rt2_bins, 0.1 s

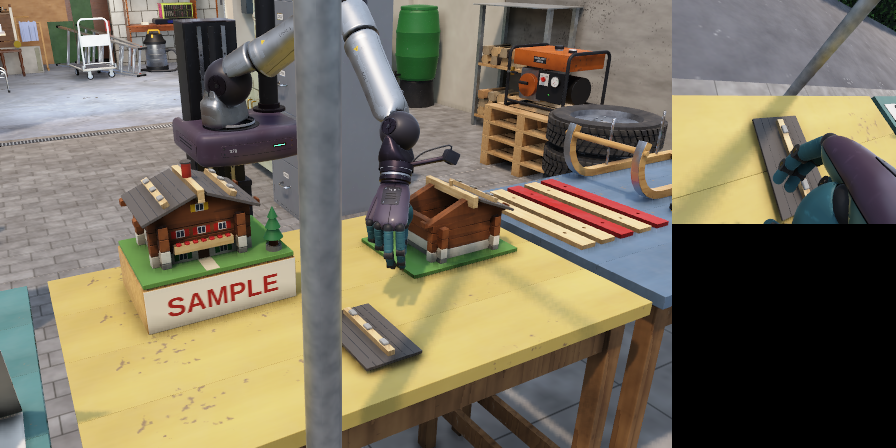R 644 116 116, -3 12 -99, 68 -72 -11, 33, tips 14 23 125, 24 71 125, 7 71 125, -10 41 66, -21 39 60. Base. Camera 1502 -489 616, -81 44 -38, 48 88 0

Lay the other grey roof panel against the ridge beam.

0 134 117 124 124 128 107 166 128 128 128 128 128 128 128 128 128 128 128 128 128 128 128 128 128 128
